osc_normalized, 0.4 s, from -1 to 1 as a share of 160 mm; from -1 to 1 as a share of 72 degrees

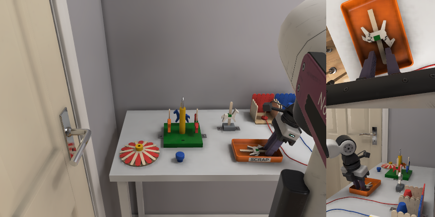R 653 105 822, -4 38 -93, 100 9 0, 22. Camera -132 267 1383, 85 22 -48, 24 -97 -2

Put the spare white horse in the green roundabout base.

[-0.001, 0.000, 0.098, 0.000, 0.000, 0.000, 0.61]
